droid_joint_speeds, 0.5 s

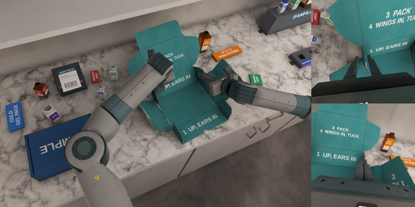R joints 76 43 -78 106 32 -61 62, 801 -184 61, 82 16 -55, 19 -98 0, 2. L joints 95 17 -89 74 83 -83 65, 765 59 65, 25 -4 -97, 12 -99 7, 35. Torso joints 645. Base. Camera 268 257 872, 47 -20 -86, -31 -95 5

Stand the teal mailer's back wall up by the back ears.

[0.01, 0.06, 0.02, 0.13, 0.02, -0.06, 0.03, 0.73, 0.00, 0.00, 0.00, 0.00, 0.00, 0.00, 0.00, 1.00, 0.000, 0.000, 0.000, 0.000]
